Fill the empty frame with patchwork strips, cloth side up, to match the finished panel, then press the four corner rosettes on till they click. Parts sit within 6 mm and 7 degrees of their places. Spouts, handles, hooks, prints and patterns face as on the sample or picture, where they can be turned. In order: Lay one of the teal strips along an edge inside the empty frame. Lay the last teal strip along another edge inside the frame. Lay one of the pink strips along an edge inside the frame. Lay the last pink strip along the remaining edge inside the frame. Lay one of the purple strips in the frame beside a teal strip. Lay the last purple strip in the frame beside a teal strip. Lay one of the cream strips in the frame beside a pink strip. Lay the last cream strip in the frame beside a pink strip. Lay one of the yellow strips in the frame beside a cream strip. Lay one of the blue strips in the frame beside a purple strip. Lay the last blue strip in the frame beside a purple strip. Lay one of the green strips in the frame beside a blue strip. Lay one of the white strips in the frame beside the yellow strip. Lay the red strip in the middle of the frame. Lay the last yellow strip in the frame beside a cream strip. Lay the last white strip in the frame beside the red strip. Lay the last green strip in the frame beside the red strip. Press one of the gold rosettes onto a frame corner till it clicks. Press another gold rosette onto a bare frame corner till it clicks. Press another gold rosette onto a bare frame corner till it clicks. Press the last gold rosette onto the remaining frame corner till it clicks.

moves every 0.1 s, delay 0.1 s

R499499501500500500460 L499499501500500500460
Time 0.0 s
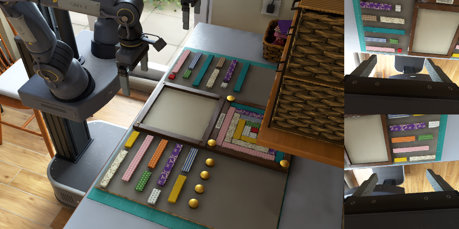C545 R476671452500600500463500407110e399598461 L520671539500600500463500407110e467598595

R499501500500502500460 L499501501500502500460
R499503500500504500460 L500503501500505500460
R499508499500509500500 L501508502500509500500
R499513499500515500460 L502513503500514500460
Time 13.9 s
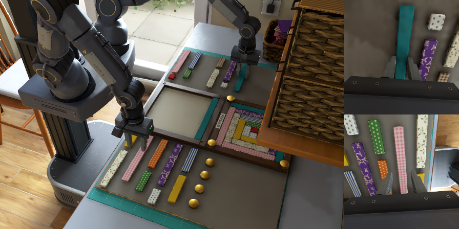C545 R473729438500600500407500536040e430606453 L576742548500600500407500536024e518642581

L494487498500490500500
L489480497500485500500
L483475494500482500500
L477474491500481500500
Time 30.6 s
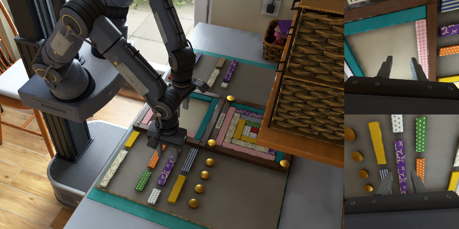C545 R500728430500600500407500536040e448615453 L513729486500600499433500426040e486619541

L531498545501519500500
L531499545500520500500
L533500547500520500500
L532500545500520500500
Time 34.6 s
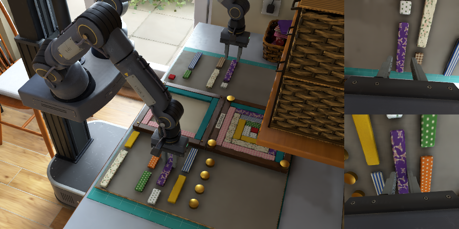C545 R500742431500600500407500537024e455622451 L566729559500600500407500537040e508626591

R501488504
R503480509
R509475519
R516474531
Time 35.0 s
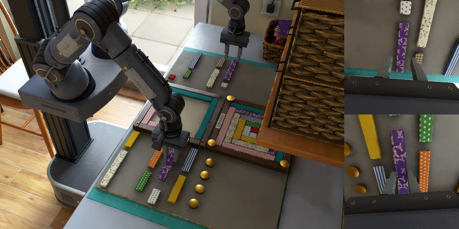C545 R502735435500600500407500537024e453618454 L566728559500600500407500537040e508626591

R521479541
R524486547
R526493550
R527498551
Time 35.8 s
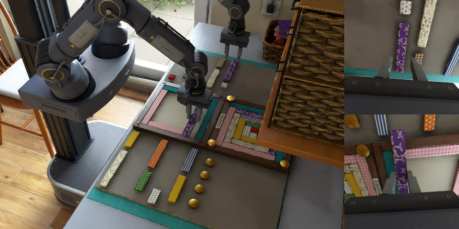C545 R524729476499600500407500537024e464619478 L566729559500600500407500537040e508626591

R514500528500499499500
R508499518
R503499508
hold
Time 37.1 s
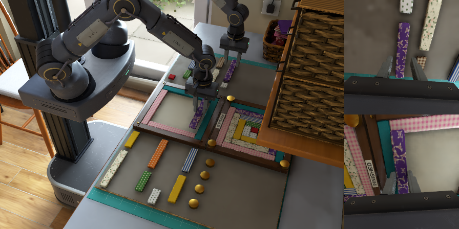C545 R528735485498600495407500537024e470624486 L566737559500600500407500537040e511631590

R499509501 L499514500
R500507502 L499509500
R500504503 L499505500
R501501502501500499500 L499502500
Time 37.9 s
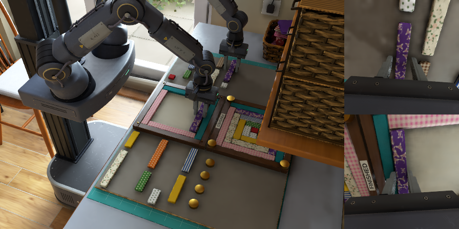C545 R529739486500600499407500536024e471626484 L566742559500600500407500537040e513633589

R501500499
hold
R500499499
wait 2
R500500499500500500516 L499499500500500500460
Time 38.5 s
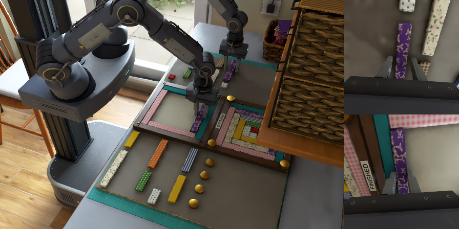C545 R529739485500600500407500537024e472627484 L566742559500600500407500537040e513633589

hold
hold
hold
hold
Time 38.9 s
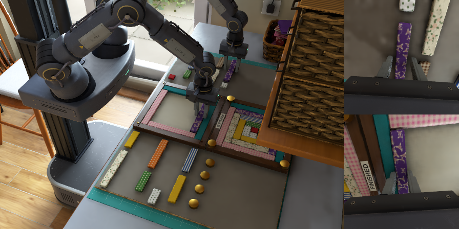C545 R529739485500600500407500537035e472627484 L566742559500600500407500537028e513633589

hold
R498499500
hold
R498498499
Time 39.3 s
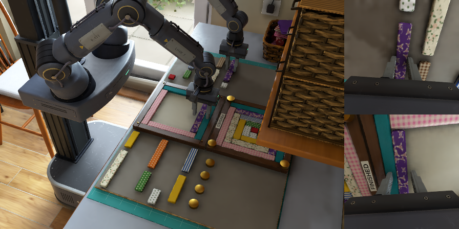C545 R529739485500600500407500537040e472627484 L566742559500600500407500537024e513633589

R497496498 L498496499500497500500
R493493495 L496491497500493500500
R486486490 L492483494500488500500
R477480484 L487476491500483500500
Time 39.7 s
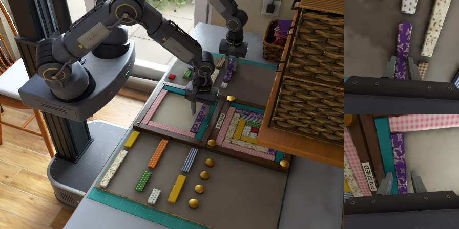C545 R526736483500600500407500537040e469623482 L564739558500600500404500527024e511630589

R469478477 L482473488500481500500
R462482472 L478476484500481500500
R458489468 L473483480500480500500
R456495467 L469490477500480500500
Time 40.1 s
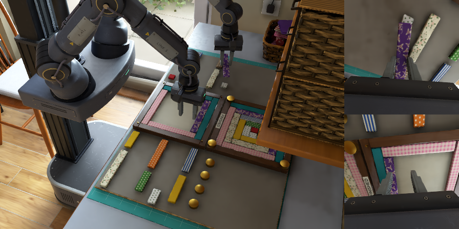C545 R511729472500600500407500537040e457613475 L555730551500600500400500498024e504621585

R455498467 L466496476500480500500
R455499467 L464499475500480500500
R456500467 L465499475500481500500
R456500467 L465499475500481501500
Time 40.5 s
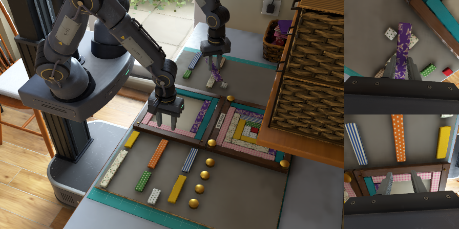C545 R493729457500600500407500537040e446607467 L541729540501600500405501469024e498615578

R456499467 L465499475500480501500
R456499468 L465499476500480500500
R455499467 L465499475500480500500
R456500468 L465500475500480500500
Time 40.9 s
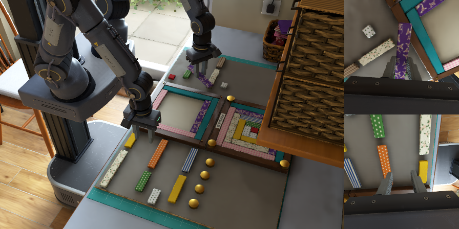C545 R474729443500600500407500537040e434604459 L526728529500600500418500443024e492611569

R458500469 L466500476499480500500
R461499472 L468500478499480500500
R468499477 L472499481500480500500
R476499482 L476499484500480500500
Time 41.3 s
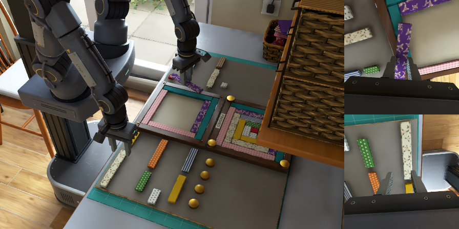C545 R458729431500600500407500537040e424603453 L513729520501600500438501421024e485608559

R486499490 L482499488500481501500
R492499495 L487500492499482501500
L493500496499487500500
L496499498500492500500
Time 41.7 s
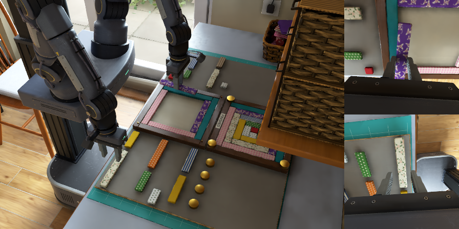C545 R454729427500600500407500537040e421603452 L507729515500600500460500408024e480608555

L498499499500496500500
hold
hold
hold
R499502501 L501501500
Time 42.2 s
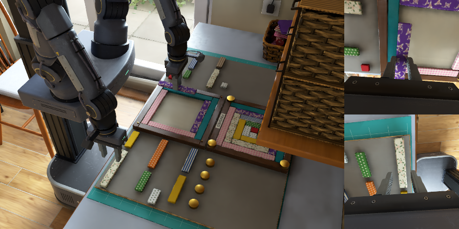C545 R454729427500600500407500537040e422603452 L507729515500600500463500407024e480608554

R499507501 L504504499500500501500
R500512501 L509507496501500502500
R500515501 L514511494502500504500
R500517501 L514512494
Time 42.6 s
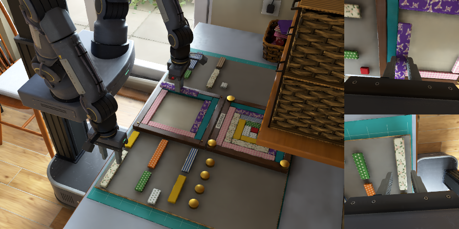C545 R454734427500600500407500537040e426605450 L511732513497600502463500407024e484611552

R500517502 L510510496501500502500
R499515502 L506508498500500501500
R499513501 L503509499
R500510501 L502508500
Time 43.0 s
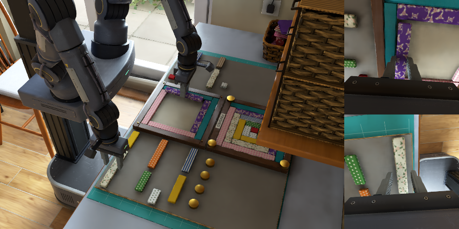C545 R454741428500600500407500537040e431609447 L514736512495600502463500407024e488616549

R500506501 L503504500
L503502501499500499500
L501502501499500497500
L500503502499500496500
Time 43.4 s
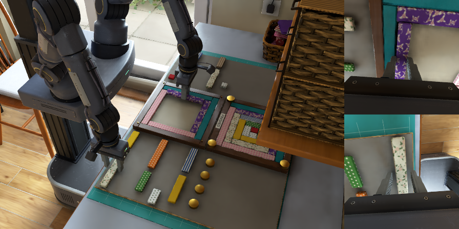C545 R454742428500600500407500537040e433610446 L515738511496600501463500407024e489616548

L500503502499500496500
L500503503
L500501504499500499500
hold
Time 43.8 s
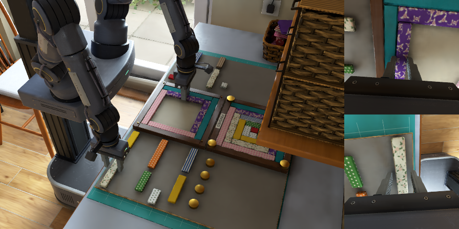C545 R454742428500600500407500537040e433610446 L515739512500600500463500407024e488616547

hold
R500499501500500500460 L499499502500500500516
hold
hold
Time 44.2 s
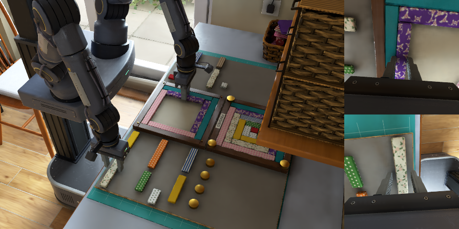C545 R454742428500600500407500537040e433610446 L515739512500600500463500407024e488616548

R499500501
hold
hold
hold
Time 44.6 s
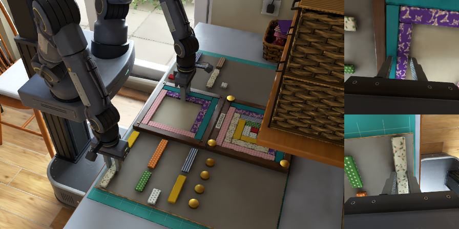C545 R454742428500600500407500537024e433610446 L515739513500600500463500407040e488616548

R500497501 L500498501500502500500
R500495502 L500496501500505500500
R502488506 L502489503500509500500
R506480513 L504482506500515500500
R511474523 L507479509500518500500
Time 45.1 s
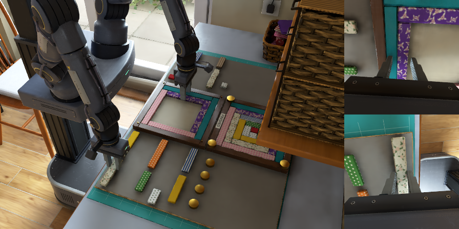C545 R455739429500600500407500537024e430607450 L516736513500600500454500411040e488614552

R516474532 L510480512500519500500
R521479540 L512485514500520500500
R524486545 L514492517500520500500
R525494547 L516497518500520500500
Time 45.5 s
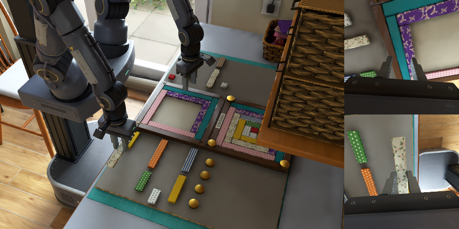C545 R462729443500600500407500537024e429601461 L520729518500600500430500428040e490611561

R526498549 L517498519500520500500
R526499549 L518499519500520500500
R526499549 L518500519500520500500
R525499549 L517500519500520500500
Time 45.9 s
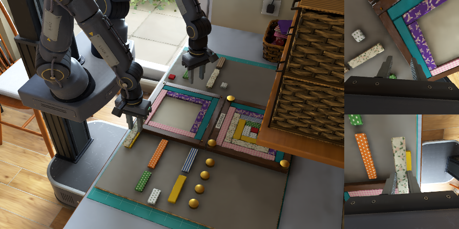C545 R473729464500600500407500537024e437601472 L528729526500600500412500452040e494613569

R525499548 L516499519500519499500
R526499548 L517499519500520499500
R524500545 L517499519500520500500
R520500539 L517499518500520500500
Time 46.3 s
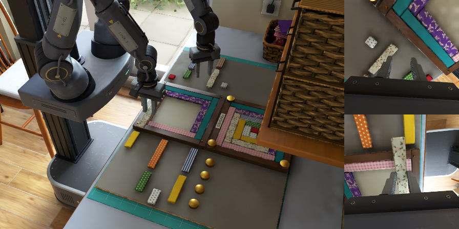C545 R484729484499600499407500537024e445603485 L535729534500600500402500479040e498615576

R516499531 L516499518500520500500
R511499521 L514500516500520500500
R506499512 L513500514500520499500
R502500506 L510499510500519499500
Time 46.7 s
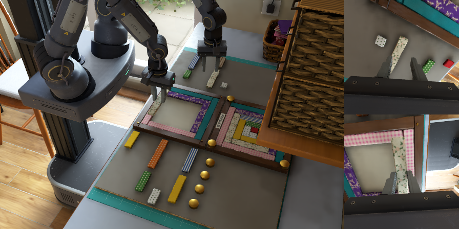C545 R491729496500600500407500537024e447605492 L542729542500600500400500509040e501617583

L507499508500519500500
L504499505500516500500
R499499499 L502499503500511500500
L500499502501506499500
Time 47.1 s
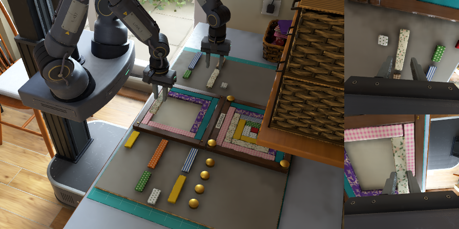C545 R491729497500600500407500537024e448605492 L545729545500600500406500534040e502619586

hold
L499499499500501500500
hold
hold
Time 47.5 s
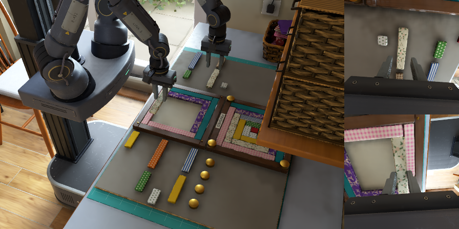C545 R491729497500600500407500537024e448605492 L545728545500600500407500537040e502619586

hold
R499501499 L498502500
R499504499499500500500 L498507500
R500508498498500501500 L499512500
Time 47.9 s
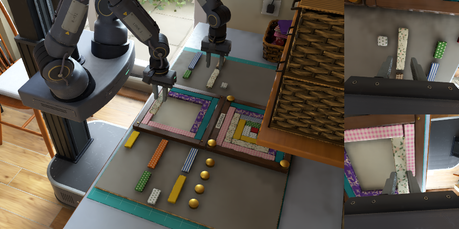C545 R491729497500600499407500537024e448605492 L545730545500600500407500537040e503619586

R501511497496500501500 L499515500
R501512497496500501500 L499517500
R500510498 L499518500
R499509499499500500500 L499516499
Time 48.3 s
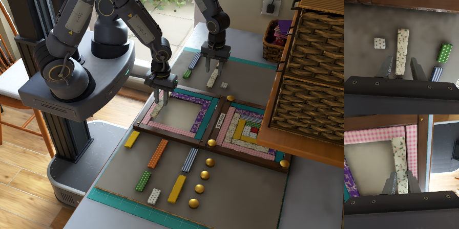C545 R492734496498600495407500537024e453608496 L545737545500600500407500537040e506623584

R499509500 L499513499
R500507502 L499509500
R500504504 L499506500
R499502503501500500500 L499502500
